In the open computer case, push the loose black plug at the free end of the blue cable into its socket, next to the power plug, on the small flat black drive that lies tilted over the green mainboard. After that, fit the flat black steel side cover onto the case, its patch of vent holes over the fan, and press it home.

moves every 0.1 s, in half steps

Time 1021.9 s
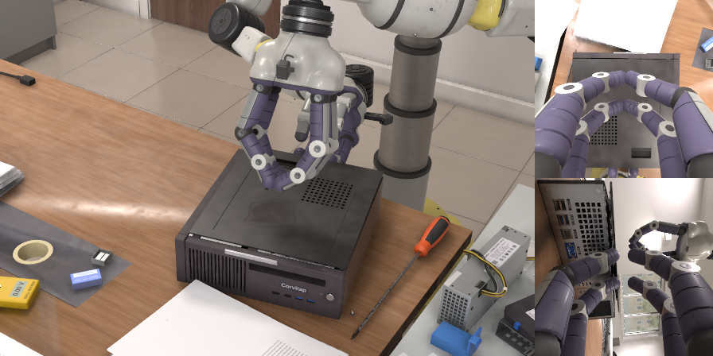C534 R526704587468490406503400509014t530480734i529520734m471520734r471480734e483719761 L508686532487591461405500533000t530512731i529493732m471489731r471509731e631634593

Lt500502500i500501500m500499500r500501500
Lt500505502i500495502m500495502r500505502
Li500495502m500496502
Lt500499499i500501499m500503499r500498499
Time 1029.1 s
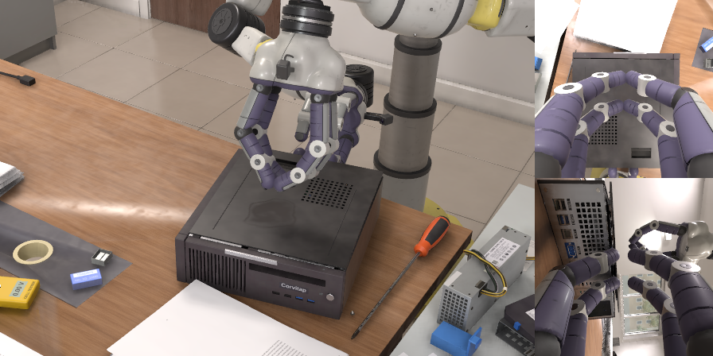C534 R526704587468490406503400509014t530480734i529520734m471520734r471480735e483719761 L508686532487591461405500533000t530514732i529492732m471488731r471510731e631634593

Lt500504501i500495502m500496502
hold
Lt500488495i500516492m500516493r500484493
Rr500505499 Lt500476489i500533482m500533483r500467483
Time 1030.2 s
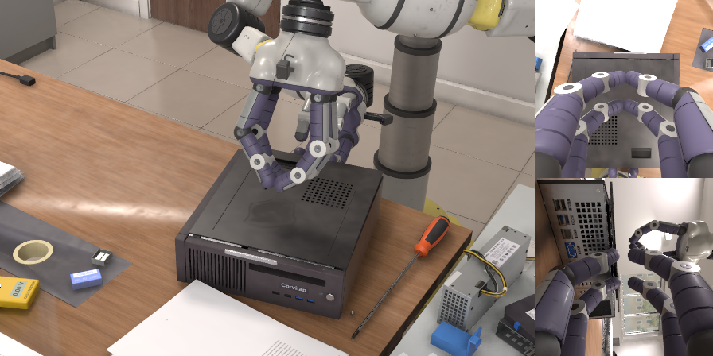C534 R526704587468490406503400509014t530480734i529520734m471520734r471481735e483719761 L508686532487591461405500533000t530515731i529491732m471488731r471511731e631634593

hold
Rr500504498 Lt500488495i500516492m500516493r500484493
Lt500475489i500533482m500533483r500467483
Lt500473487i500536478m500537479r500463479
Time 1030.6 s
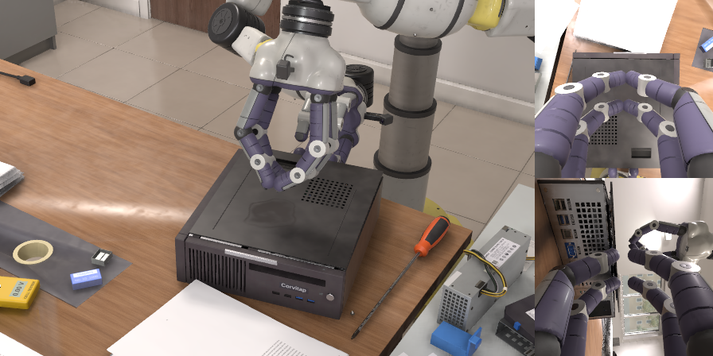C534 R526704587468490406503400509014t530480734i529520734m471520734r471480735e483719761 L508686532487591461405500533000t530513731i529493731m471489731r471509731e631634593

Lt500481491i500527485m500528485r500472485
Lt500488494i500519490m500520490r500481490
Lt500494497i500511495m500512495r500489495
Lt500500499i500503498m500503498r500497498
Lt500505502i500495502m500495502r500505502
Li500495502
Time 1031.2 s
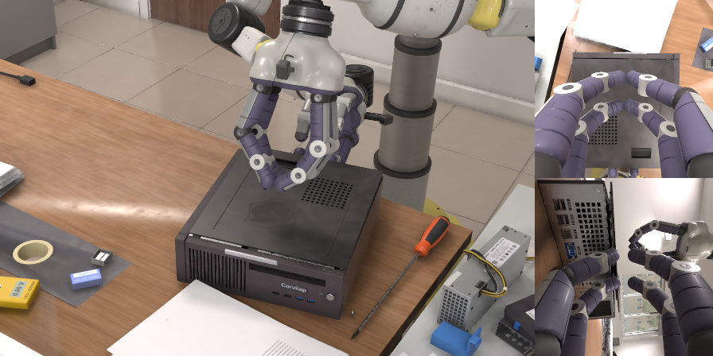C534 R526704587468490406503400509014t530480734i529520734m471520734r471480734e483719761 L508686532487591461405500533000t530516732i529490732m471487732r471512732e631634593

R500496500500500500500 Lt500503501
R500488500503500497500 Lt500491496i500513494m500513494r500487494
R502482499506500498500 Lt500478490i500530484m500530485r500470484
R500478497507500499500 Lt500473487i500537478m500537479r500463478
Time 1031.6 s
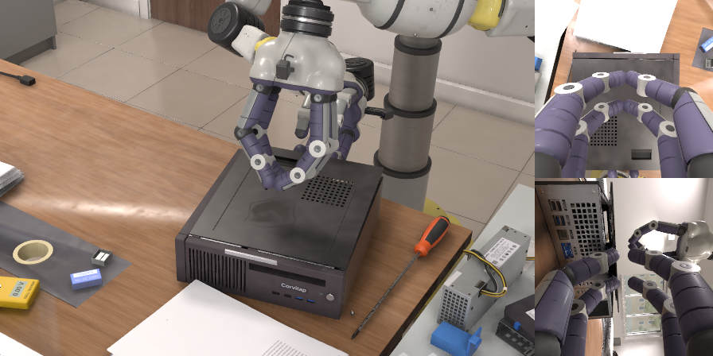C534 R526702587468494405502400506014t530480734i529520734m471520734r471480735e483719760 L508686532486591461405500533000t530512731i529493731m471490730r471509731e631634593

R499480498504500499500e491488489 Lt500480490i500529484m500529484r500470484
R499480498504500499500 Lt500487493i500521489m500521489r500478489
R499482498506500498500 Lt500493496i500513494m500513494r500487494
R500482497506500498500 Lt500499499i500505498m500505498r500495498
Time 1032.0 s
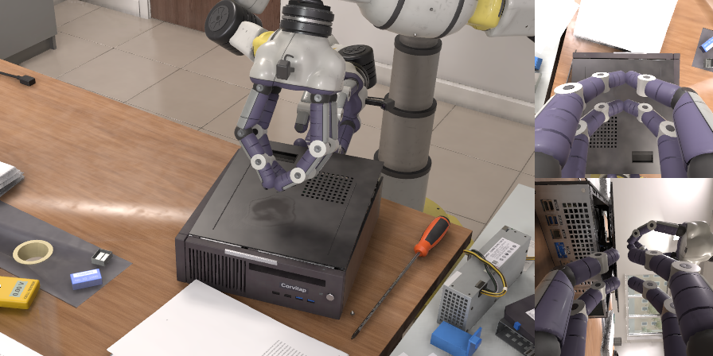C534 R526698587468498405500400502014t530480734i529520734m471520734r471480735e481717758 L508686532487591461405500533000t530513731i529493731m471489731r471509731e631634593

R499480496504500499500 Lt500504502i500496502m500497502r500503502
R499478496506500501500 Lt500505501i500494502m500495502r500504502
R497482497504500499500 Lt500503501
Lt500491497i500512495m500512495r500488495
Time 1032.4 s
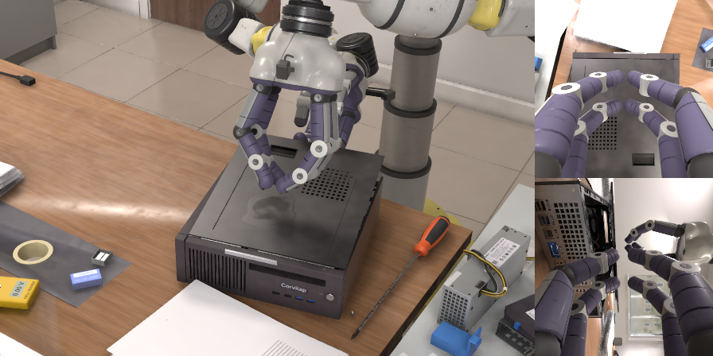C534 R525695586468502405499400498014t530480734i529520734m471520734r471480735e480715756 L508686532487591461405500533004t530517732i529488733m471485732r471513733e631634593

Lt500478491i500530485m500530485r500471485
R503500500 Lt500472487i500538478m500538479r500463478
Lt500479490i500530484m500530484r500470484
Lt500486493i500522489m500521489r500479489
R500498500 Lt500492496i500514494m500513494r500487494
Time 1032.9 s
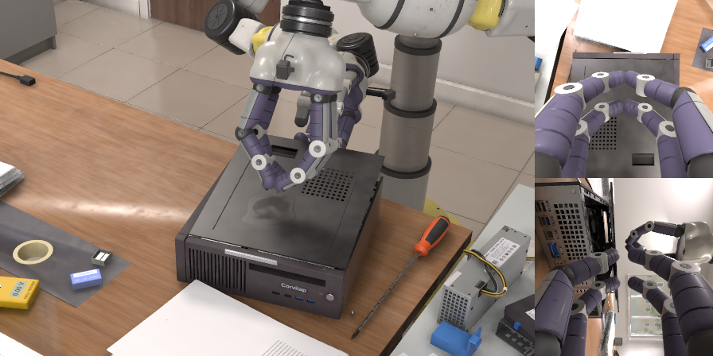C534 R526695586468502405499400498014t530480734i529520734m471520734r471480735e481715756 L508686532487591461405500533000t530512731i529492731m471490731r471509731e631634593

Lt500498499i500506498m500505498r500495498
Lt500504501i500497501m500496501r500503501
Lt500505501i500495502m500495502r500504502
hold
Rr500505498 Lt500493498i500509497m500509497r500491497
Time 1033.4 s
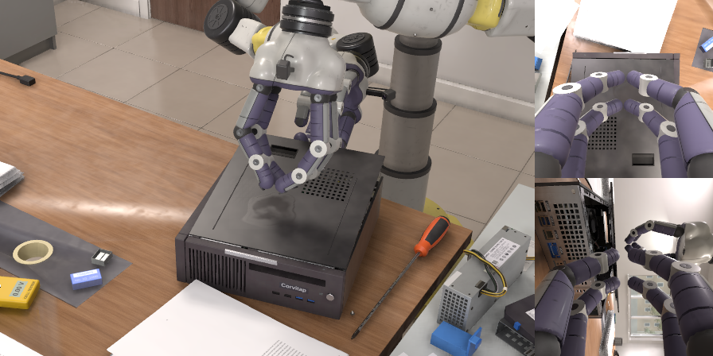C534 R526695586468502405499400498014t530480734i529520734m471520734r471480735e480715756 L508686532487591461405500533003t530517732i529488733m471485733r471513733e631634593

Lt500480492i500527487m500527487r500473487
Lt500472486i500539477m500538478r500462477
Lt500480490i500529483m500529484r500471483
Lt500486493i500521488m500521489r500479489
Lt500492496i500513493m500513494r500488494
Lt500498499i500505498m500504498r500496498
Lt500504501i500496501m500496501r500504501
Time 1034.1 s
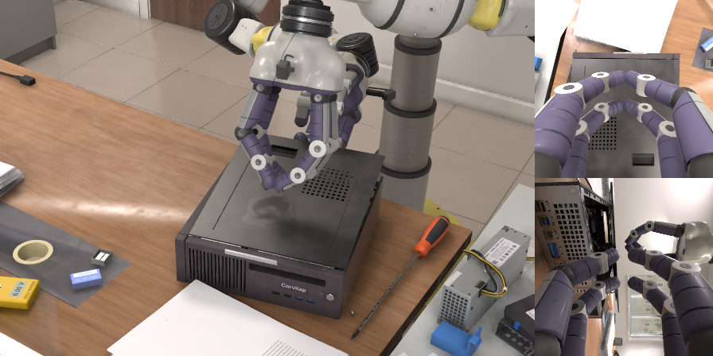C534 R526695586468502405499400498014t530480734i529520734m471520734r471480734e480715756 L508686532487591461405500533000t530513731i529492732m471489731r471510731e631634593

Lt500505501i500495502m500496502r500504502
hold
Lt500490496i500514494m500514494r500486494
Lt500477490i500531484m500531484r500469484
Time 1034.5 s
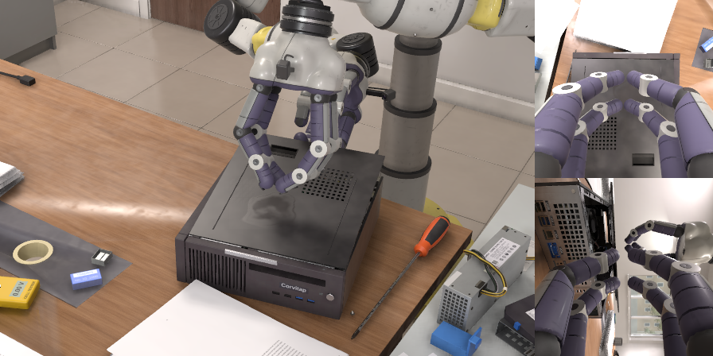C534 R526695586468502405499400498014t530480734i529520734m471520734r471480734e480715756 L508686532487591461405500533000t530515731i529491732m471488732r471510732e631634593

Lt500473487i500537478m500537479r500463478
Lt500481491i500529484m500529485r500471484
Lt500487494i500521489m500520490r500480489
Lt500493497i500513494m500512494r500488494
Lt500499499i500504498m500504498r500496498
Lt500505502i500496502m500496502r500504502
Lt500505501i500495502m500496502r500504502
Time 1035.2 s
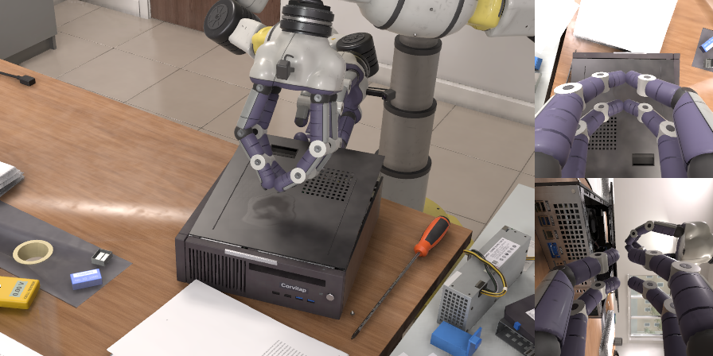C534 R526695586468502405499400498014t530480734i529520734m471520734r471480734e480715756 L508686532487591461405500533000t530514732i529491732m471488732r471511732e631634593

hold
Rr500506498 Lt500490496i500514494m500514494r500486494
Lt500477490i500531483m500531484r500469484
Lt500473487i500537478m500537479r500463478
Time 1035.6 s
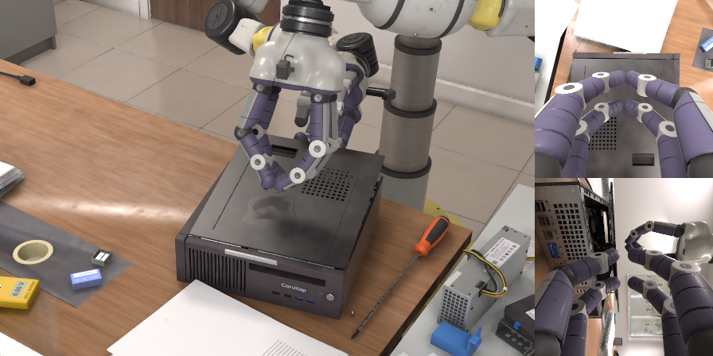C534 R526695586468502405499400498014t530480734i529520734m471520734r471480734e480715756 L508686532487591461405500533000t530513731i529493732m471489731r471510732e631634593

Lt500481491i500528484m500529485r500471484
Lt500488493i500520489m500520489r500480489
Rr500505499 Lt500494496i500512494m500512494r500488494
Lt500499499i500504498m500504498r500496498
Lt500505502i500495502m500496502r500504502
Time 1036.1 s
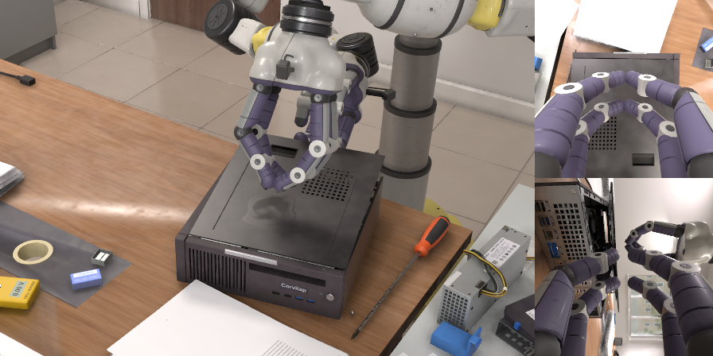C534 R526695586468502405499400498014t530480734i529520734m471520734r471480735e480715756 L508686532486591461405500533000t530514731i529492732m471489731r471510731e631634593

Li500495503m500496502r500504502
Li500496502
Rr500505498 Lt500490496i500514494m500514494r500486494
Lt500477490i500531483m500531484r500469484
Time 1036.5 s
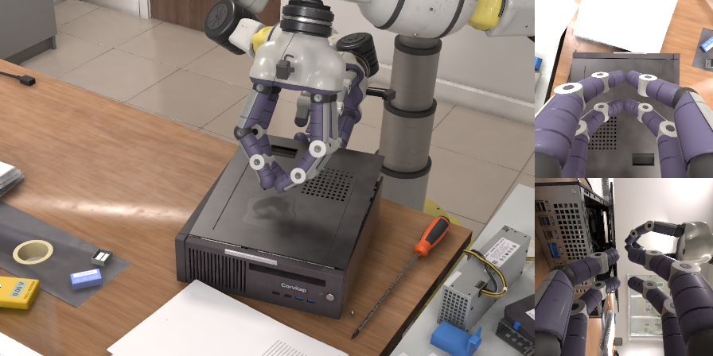C534 R526695586468502405499400498014t530480734i529520734m471520734r471480735e480715756 L508686532487591461405500533000t530513731i529493732m471489731r471510732e631634593

Lt500473487i500537478m500537479r500463478
Lt500481491i500528484m500529485r500471484
Lt500487493i500520489m500520489r500479489
Lt500493496i500512494m500512494r500488494
Lt500499499i500504498m500504498r500496498
Rr500505497 Lt500505502i500495502m500496502r500504502
Li500495502m500496502r500504502
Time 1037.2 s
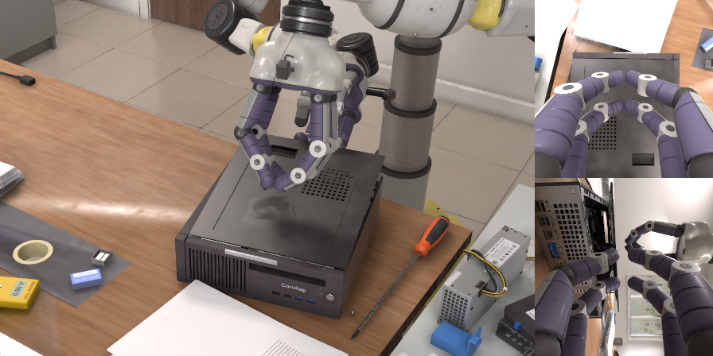C534 R526695586468502405499400498014t530480734i529520734m471520734r471480735e480715756 L508686532487591461405500533000t530516732i529490733m471487732r471512732e631634593

Lr500503501
Lt500490496i500514494m500514494r500486494
Lt500477490i500531484m500531484r500469484
Lt500474486i500537478m500537478r500463478
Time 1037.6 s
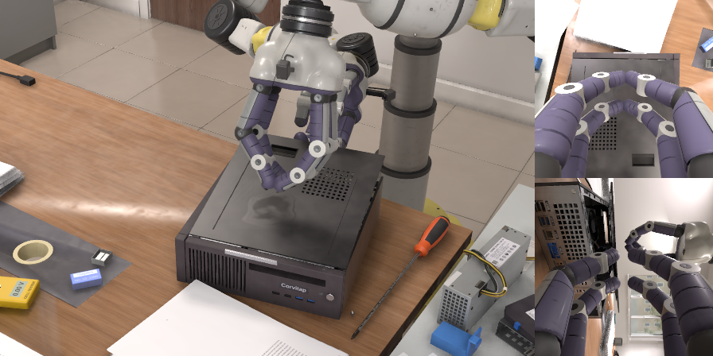C534 R526695586468502405499400498014t530480734i529520734m471520734r471480734e480715756 L508686532487591461405500533000t530512731i529493732m471490731r471509731e631634593

Lt500481490i500528484m500529484r500471484
Lt500487493i500520489m500520489r500480489
Rr500505499 Lt500493496i500512494m500512494r500488494
Lt500499499i500504498m500504498r500496498
Lt500505502i500495502m500496502r500504502
Lm500496502r500505502
Lt500503501i500496502
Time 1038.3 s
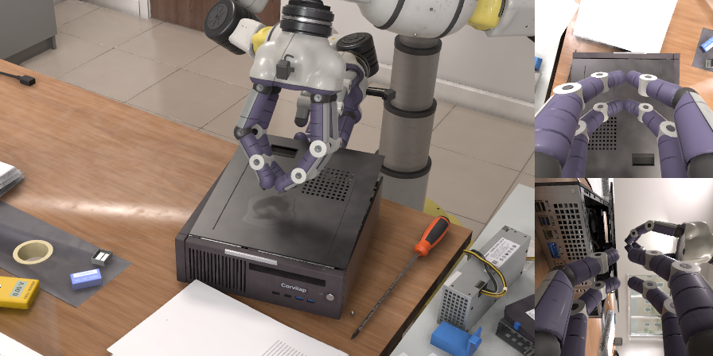C534 R526695586468502405499400498014t530480734i529520734m471520734r471480735e480715756 L508686532487591461405500533001t530517733i529489733m471486732r471512732e631634593

Lt500490496i500514494m500514494r500486494
Lt500477490i500531484m500531484r500469484
Rr500505498 Lt500473487i500537478m500537479r500463478
Lt500480490i500529483m500530484r500470483
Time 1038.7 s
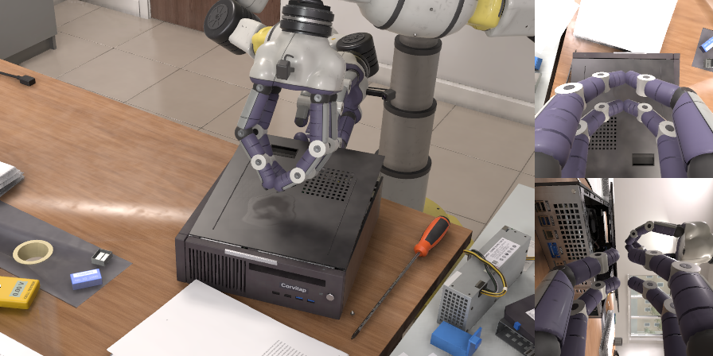C534 R526695586468502405499400498014t530480734i529520734m471520734r471480735e480715756 L508686532487591461405500533000t530512731i529493732m471490731r471509731e631634593

Lt500486493i500522488m500522489r500478488
Lt500492496i500514493m500514493r500486493
Lt500498498i500505497m500505497r500494497
Lt500504501i500497501m500497501r500502501
Lt500505501i500495502m500495502r500504502
hold
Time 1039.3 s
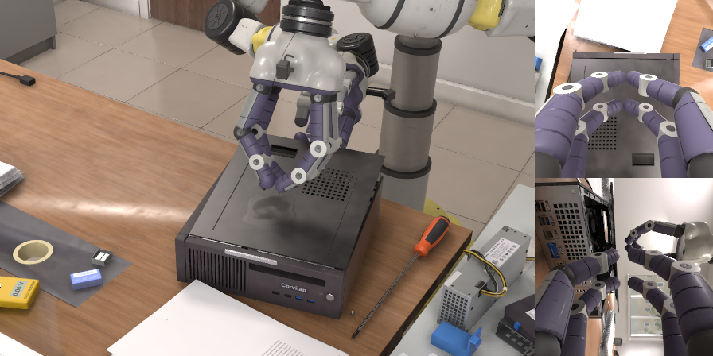C534 R526695586468502405499400498014t530480734i529520734m471520734r471480735e480715756 L508686532487591461405500533002t530517732i529489733m471486732r471512732e631634593

Lt500495498i500507497m500508497r500493497
Lt500481493i500525488m500526488r500475488
Lt500472487i500538478m500539479r500462478
Lt500477489i500532481m500534482r500466481
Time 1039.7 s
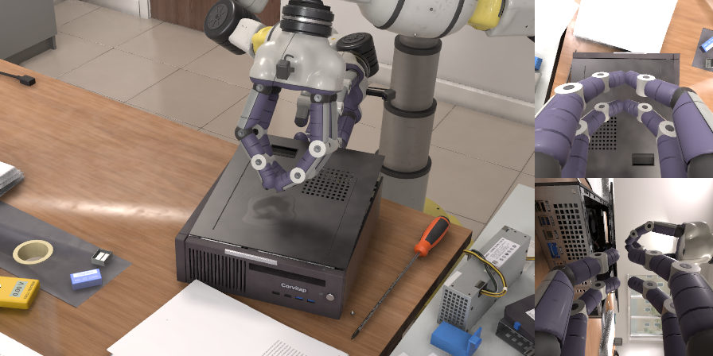C534 R526695586468502405499400498014t530480734i529520734m471520734r471480735e480715756 L508686532487591461405500533000t530512731i529492731m471490731r471509731e631634593

Lt500484492i500525487m500525487r500475487
Lt500490495i500517492m500517492r500483492
Lt500496498i500509496m500509496r500491496
Lt500502500i500501500m500501500r500499500
Lt500505501i500495502m500495501r500504501
Lt500504501i500495502m500496501r500504501
Lm500497501
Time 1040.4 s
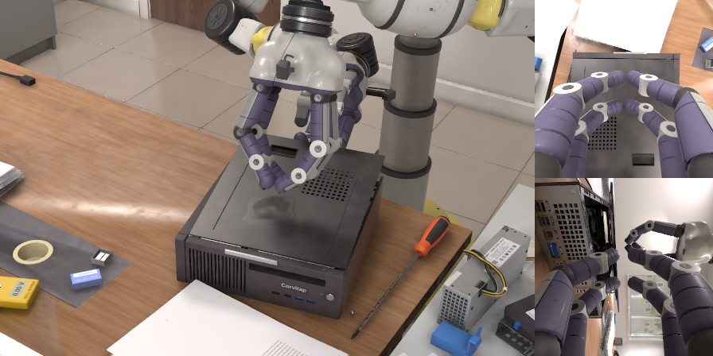C534 R526695586468502405499400498014t530480734i529520734m471520734r471480735e480715756 L508686532487591461405500533002t530517732i529489733m471486732r471513732e631634593

Lt500489496i500514494m500515494r500485494
Lt500477490i500531483m500531484r500468484
Lt500473487i500537478m500537479r500463479
Lt500481490i500528484m500529484r500471484
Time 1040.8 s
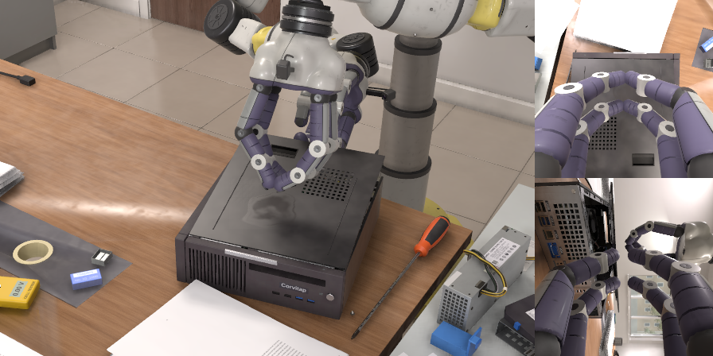C534 R526695586468502405499400498014t530480734i529520734m471520734r471480735e480715756 L508686532487591461405500533000t530512731i529493732m471489731r471509731e631634593

Lt500488494i500521490m500521490r500480490
Lt500494497i500512494m500513494r500488494
Lt500500499i500504498m500504498r500496498
Rr500504498 Lt500505502i500495502m500496502r500504502
Lt500505502i500495502m500496502r500504502
Lt500503501
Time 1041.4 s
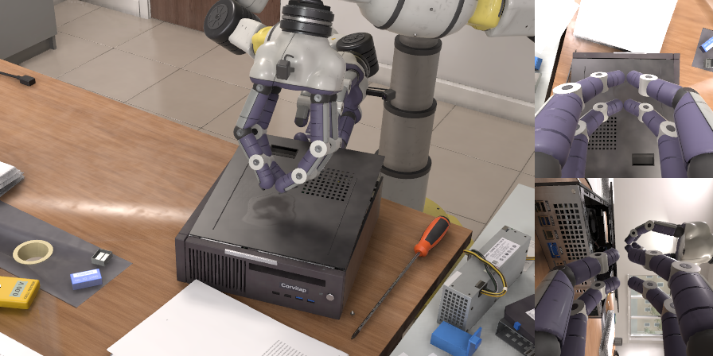C534 R526695586468502405499400498014t530480734i529520734m471520734r471480734e480715756 L508686532487591461405500533003t530517733i529488733m471486733r471512733e631634593

Rr500505498 Lt500490496i500514494m500514494r500486494
Lt500477490i500531484m500531484r500469484
Lt500474487i500536479m500536479r500464479
R500496500501500502500 Lt500482491i500527485m500527485r500473485
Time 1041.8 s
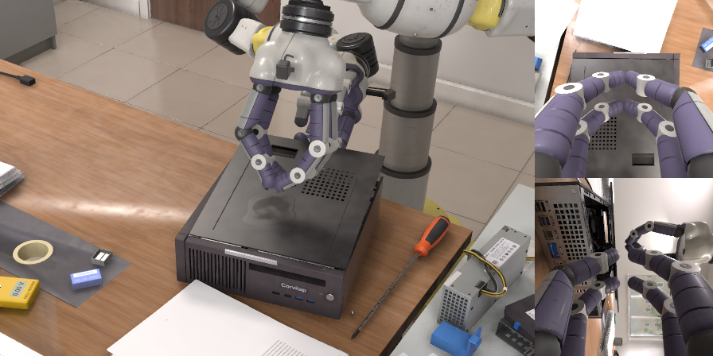C534 R526695586468502405499400498014t530480734i529520734m471520734r471480734e480715756 L508686532487591461405500533000t530512731i529493731m471490731r471509731e631634593

R499488498504500499500 Lt500488494i500519490m500519490r500481490
R499480496506500498500r500506498 Lt500494497i500511495m500511495r500489495
R498476494507500499500e493482480 Lt500500499i500502499m500503499r500498499
R498476494509500498500e492480478 Lt500505501i500494502m500495502r500505502
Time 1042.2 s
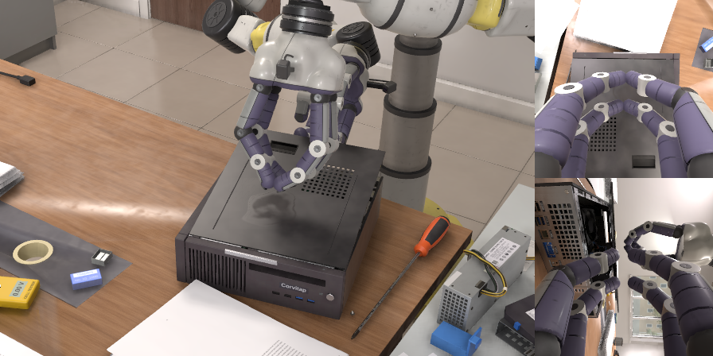C534 R525691585468507405498400493014t530480734i529520734m471520734r471480734e480713754 L508686532487591461405500533000t530514731i529492732m471488731r471510732e631634593

R498474494509500498500e493482480
R498474494509500498500e496484480 Lt500503501i500496502m500497501
R498476494506500498500e497484481 Lt500489496i500516493m500516493r500484493
R498478494506502498500 Lt500476490i500533482m500533483r500467483
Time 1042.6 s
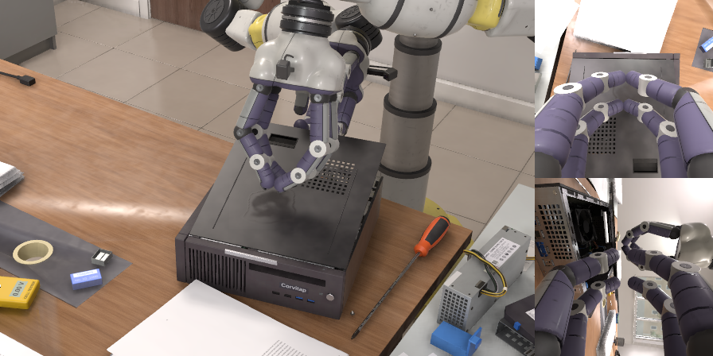C534 R525686584469513406495401488014t530480734i529520734m471520734r471480734e479709749 L508686532487591461405500533000t530513731i529493732m471489731r471509731e631634593

Lt500474487i500537478m500537479r500463478
R500496500 Lt500482491i500527485m500528485r500472485
Lt500488494i500520490m500520490r500480490
Lt500494497i500511494m500512494r500489494
R500498500r500506499 Lt500500499i500503498m500503498r500497498
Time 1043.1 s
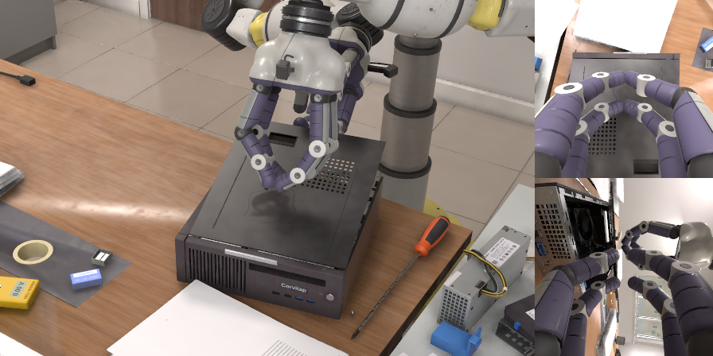C534 R525686584468515406495401486014t530480734i529520734m471520734r471480734e479708748 L508686532487591461405500533000t530512731i529493731m471490731r471509731e631634593

Lt500506502i500495502m500495502r500505502
Lt500505502
Rr500505498 Lt500502501i500498501m500498501r500501501
Lt500487495i500517492m500518492r500482492
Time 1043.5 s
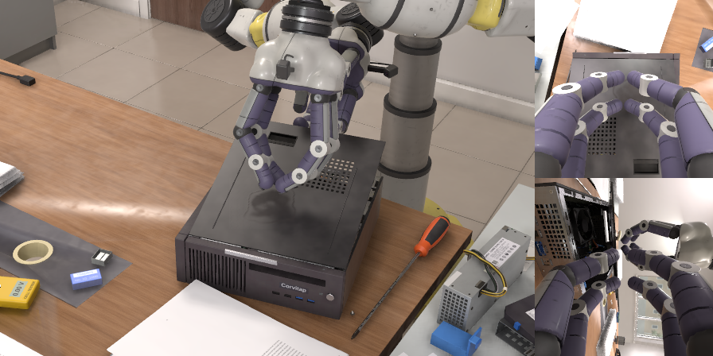C534 R525686584468515406495401486014t530480734i529520734m471520734r471481735e479708748 L508686532487591461405500533003t530517732i529489733m471485732r471513733e631634593

Lt500475489i500533482m500534483r500466482
Rr500504498 Lt500474487i500535479m500536479r500464478
Lt500481490i500528484m500529484r500471483
Lt500487493i500521489m500521489r500479489
Lt500493496i500513494m500513494r500487494
Lt500499499i500504498m500504498r500495498
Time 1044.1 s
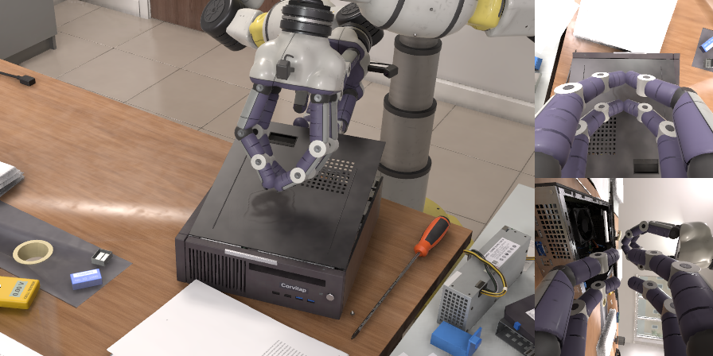C534 R525686584468515406495401486014t530480734i529520734m471520734r471480735e479708748 L508686532487591461405500533000t530513731i529493731m471490731r471509731e631634593

Lt500504501i500496502m500497501r500503501
Lt500504502i500494503m500496502r500504502
Lt500503501
Rr500505497 Lt500491497i500512495m500512495r500488495
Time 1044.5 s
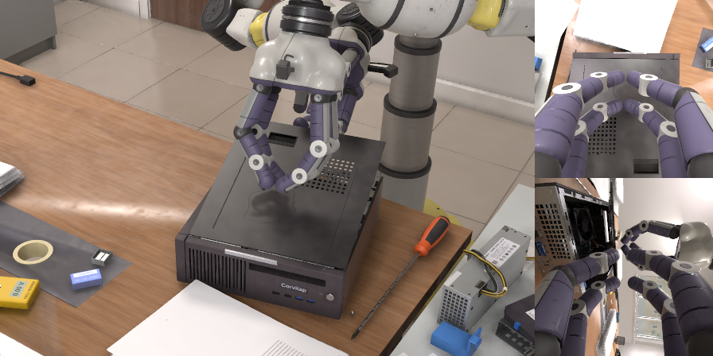C534 R525686583468515406495401486014t530480734i529520734m471520734r471480735e479708748 L508686532487591461405500533004t530517733i529488734m471486733r471513733e631634593

Lt500479490i500530484m500529485r500471485
Lt500473487i500538478m500537479r500463478
Rr500498501 Lt500480490i500529483m500529484r500470483
Rt500503499r500496502 Lt500487494i500521489m500521490r500479489
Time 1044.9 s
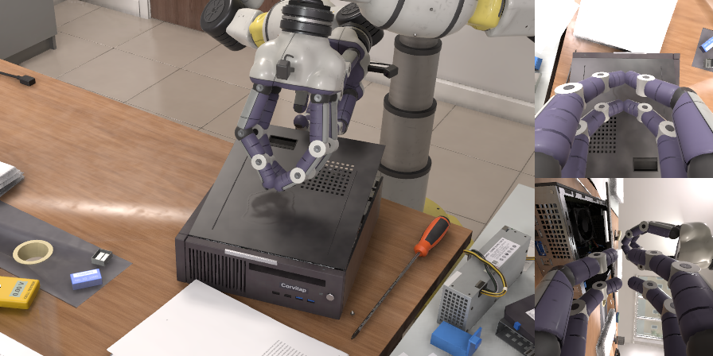C534 R525686584468515406495401486016t530478735i529520734m471520734r471483733e479708748 L508686532487591461405500533000t530512731i529493731m471490731r471509731e631634593

Rr500496502 Lt500493496i500513493m500513494r500487493
Rt500504498 Lt500499499i500505498m500505498r500495498
Rt500505498 Lt500505501i500496501m500496501r500503501
Lt500505502i500495502m500495502r500504502
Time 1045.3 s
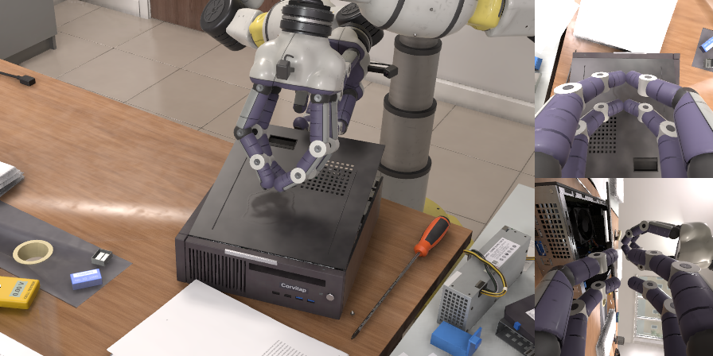C534 R525686583468515406495401486016t530478735i529520734m471520734r471481734e479708748 L508686532487591461405500533000t530516732i529491732m471487731r471511732e631634593

hold
Rt500505498 Lt500491497i500512495m500512495r500488495
Lt500478490i500529485m500530485r500470485
Rt500506498 Lt500473486i500537478m500537479r500463478
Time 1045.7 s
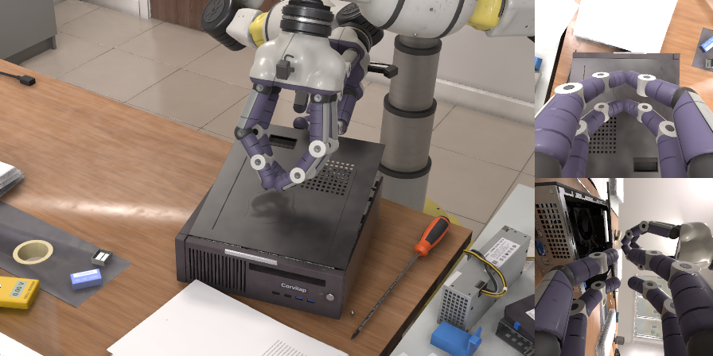C534 R525686583468514406495401486015t530480735i529520734m471520734r471481734e479708748 L508686532487591461405500533000t530512731i529493731m471490731r471509731e631634593

Lt500480490i500529484m500530484r500471484
Lt500487493i500521489m500521489r500479489
Lt500493496i500512494m500513494r500487494
Lt500498499i500504498m500505498r500495498
Lt500504501i500496502m500497501r500503501
Lt500504502i500494503m500496502r500504502
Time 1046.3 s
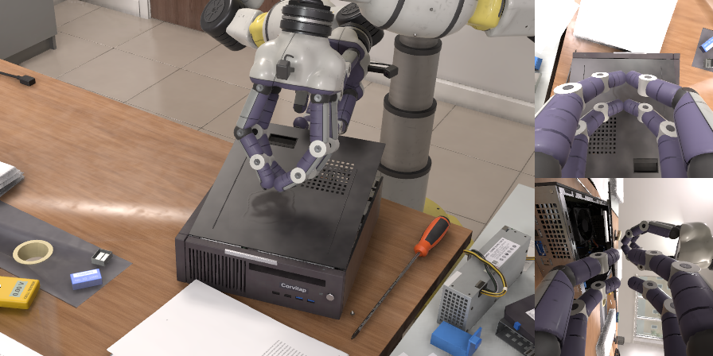C534 R525686583468515406495401486013t530481734i529520734m471520734r471481734e479708748 L508686532487591461405500533000t530516732i529491732m471487732r471511732e631634593

Rt499504499
Lt500491497i500512495m500512495r500488495
Lt500478490i500530484m500529485r500471485
Rt500503499 Lt500473486i500537477m500537479r500463478
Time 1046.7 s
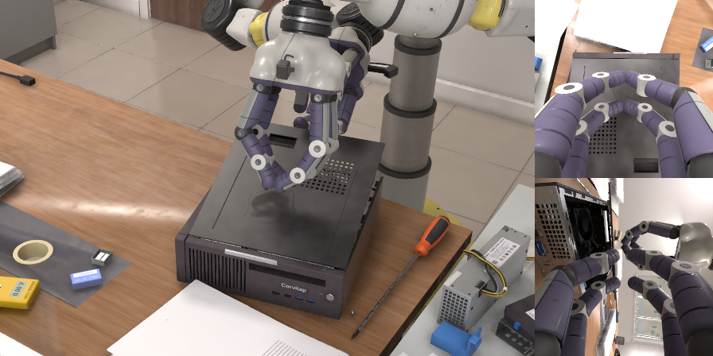C534 R525686584468515406495401486013t529481735i529520734m471520734r471481734e479708748 L508686532486591461405500533000t530512731i529493731m471490731r471509731e631634593

Lt500480490i500529483m500529484r500471483
Lt500487493i500521489m500521489r500479489
Lt500493496i500513494m500513494r500487494
Rt501502499 Lt500499499i500504498m500505498r500495498
Lt500504501i500496501m500497501r500503501
Lt500504502i500494502m500495502r500504502
hold
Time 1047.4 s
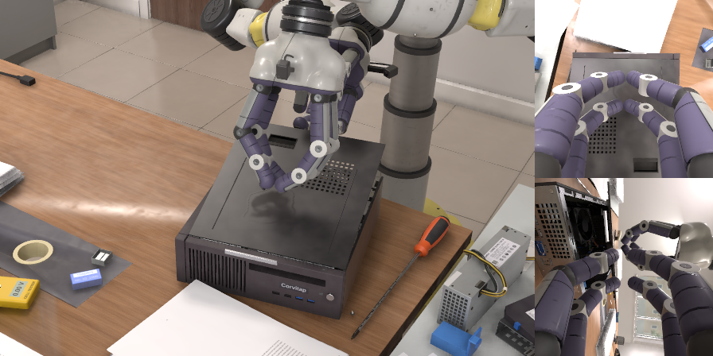C534 R525686584468515406495401486014t530480735i529520734m471520734r471481734e479708748 L508686532487591461405500533002t530517732i529489733m471486732r471512733e631634593

R501506502496500501500 Lt500492497i500510496m500511496r500489495
R501516504494500502500 Lt500479491i500528486m500528486r500472486
R502524506491500502500 Lt500472486i500539478m500538478r500463478
R502522506491498502500 Lt500479490i500531483m500530483r500470483
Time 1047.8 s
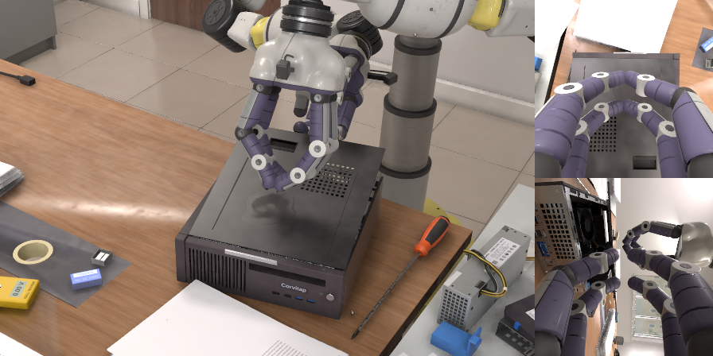C534 R525689584468510406496401490014t530480735i529520734m471520734r471481734e480710751 L508686532486591461405500533000t530511731i529493731m471490731r471508731e631634593

R502524506491500502500 Lt500486493i500523489m500522489r500478489
R502522506491500502500e501512517 Lt500492496i500515493m500514493r500486493
R502522506493500504500t499504498 Lt500498498i500506497m500506497r500495497
R500522503493500504500 Lt500503501i500498501m500498501r500503501
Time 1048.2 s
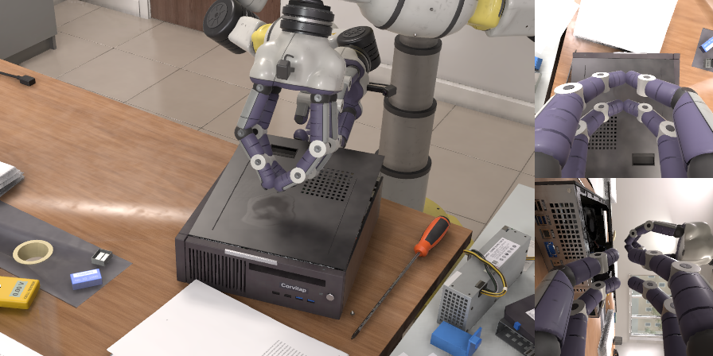C534 R525694585468504406499400496014t529480734i529520734m471520734r471481734e480713754 L508686532486591461405500533000t530514731i529492732m471489731r471510731e631634593

R501524504491500502500 Lt500504501i500495502m500496502r500505502
R501522504491500502500
R501522504491498502500 Lt500493497i500510496m500510496r500489496
R503522503491498502500 Lt500480492i500528486m500528487r500472487
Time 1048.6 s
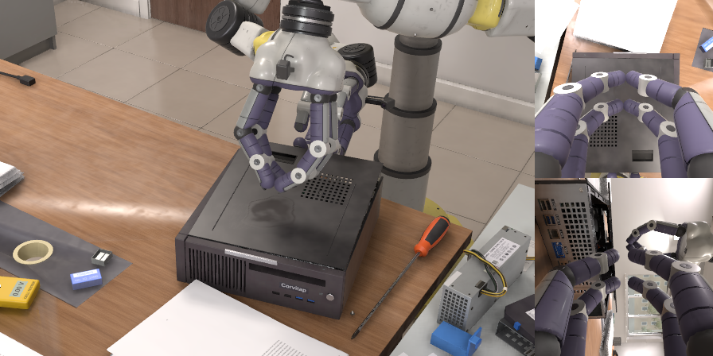C534 R526699586468498405501400502014t529480734i529520734m471520734r471481734e482717758 L508686532486591461405500533000t530513731i529492732m471489731r471510731e631634593

R501516502494500502500t501503499 Lt500473487i500537478m500538479r500462479
Lt500480490i500530483m500530483r500470483
Lt500486493i500522488m500522488r500478488
Lt500492496i500514493m500514493r500486493
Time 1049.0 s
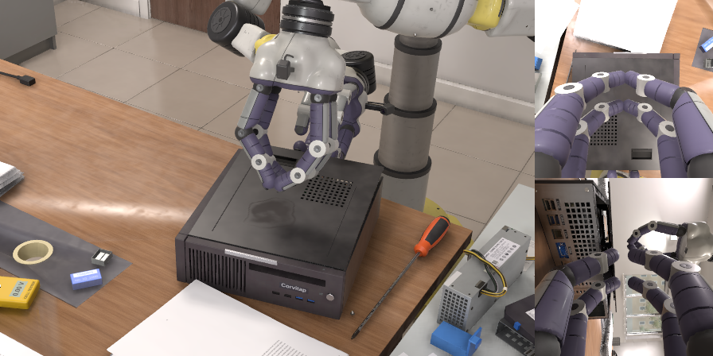C534 R526700586468496405502400504014t530480734i529520734m471520734r471481734e483718759 L508686532486591461405500533000t530512731i529492732m471490731r471509731e631634593

Lt500498498i500506497m500506497r500494497
Lt500504501i500497501m500498501r500502501
Lt500505502i500495502m500496502r500505502
hold
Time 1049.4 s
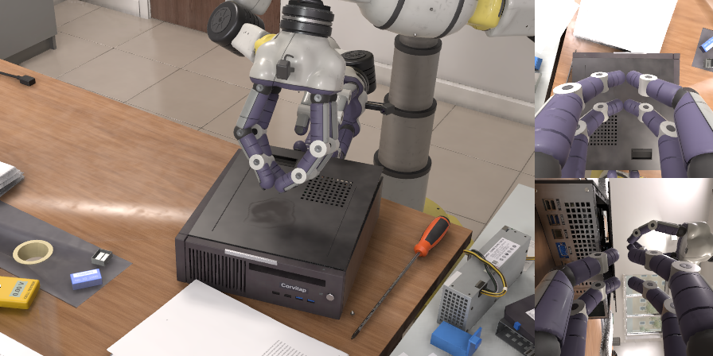C534 R526700586468496405502400504014t530480734i529520734m471520734r471481734e482718759 L508686532487591461405500533002t530517733i529489733m471486732r471513732e631634593

Lt500493498i500510496m500510496r500489496
Rt499504499 Lt500479491i500528486m500528486r500472486
Lt500472486i500538477m500538478r500462478
Lt500477489i500532482m500532482r500468482
Lt500484492i500524487m500523488r500476487
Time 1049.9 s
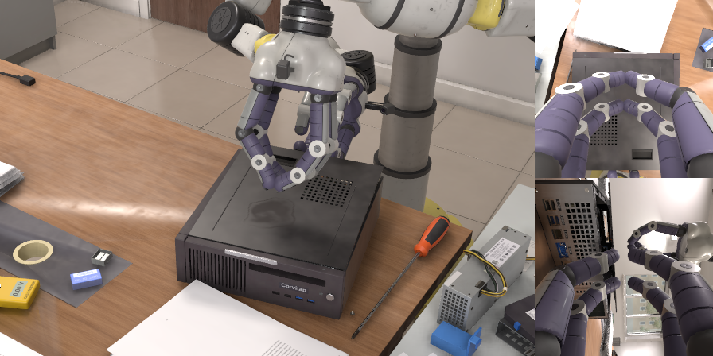C534 R526700586468496405502400504014t529481735i529520734m471520734r471481734e482718759 L508686532487591461405500533000t530512732i529493731m471490731r471509731e631634593

Lt500490495i500516492m500515492r500484492
Lt500496497i500508496m500507496r500493496
Lt500502500i500499500m500499500r500501500
Lt500505501i500495502m500496502r500505502
Rt501503499 Li500495502m500496502
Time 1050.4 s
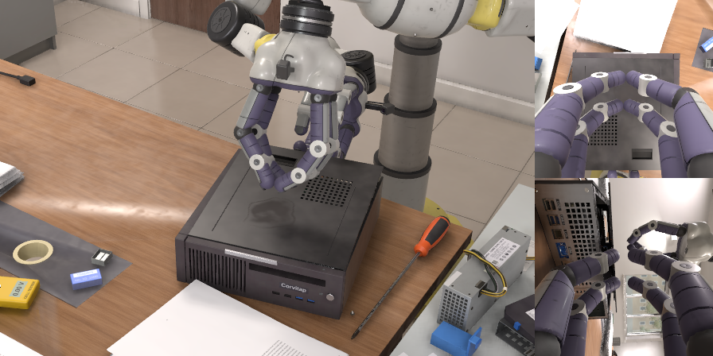C534 R526700586468496405502400504014t529481735i529520734m471520734r471481734e482718759 L508686532487591461405500533000t530515732i529491732m471487732r471511732e631634593

Lt500501501i500498501r500502501
Lt500487496i500517493m500516493r500483493
Lt500475489i500533482m500533483r500467483
Lt500473486i500537478m500537479r500463478
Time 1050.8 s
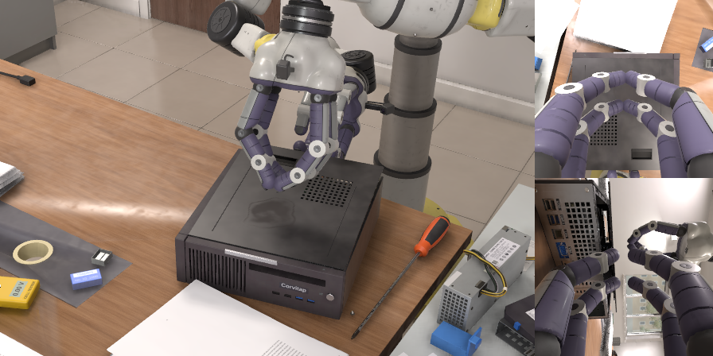C534 R526700586468496405502400504014t530480735i529520734m471520734r471481734e482718759 L508686532487591461405500533000t530512732i529493732m471489731r471509731e631634593

Lt500481490i500528484m500528485r500472485
Lt500487494i500520490m500520490r500481490
Lt500493496i500512494m500512494r500489494
Lt500499499i500504498m500503498r500497498
Rt499503499 Lt500505501i500495502m500495502r500505502
Li500495502
hold
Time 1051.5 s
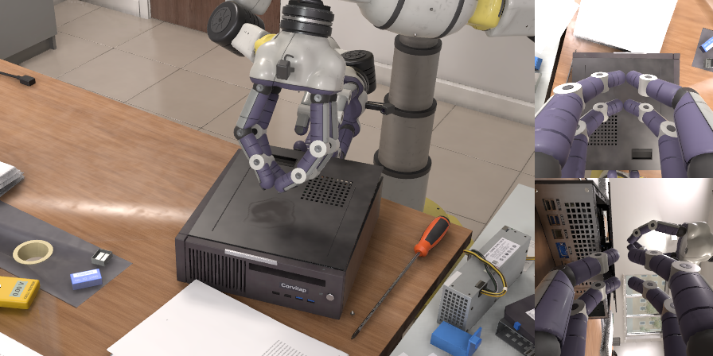C534 R526700586468496405502400504014t529480735i529520734m471520734r471481734e482718759 L508686532487591461405500533001t530516732i529489733m471486732r471513732e631634593

Lt500489496i500516493m500516493r500484493
Lt500476489i500532482m500533483r500467483
Lt500474487i500536478m500537479r500463479
Lt500481491i500527485m500528485r500472485
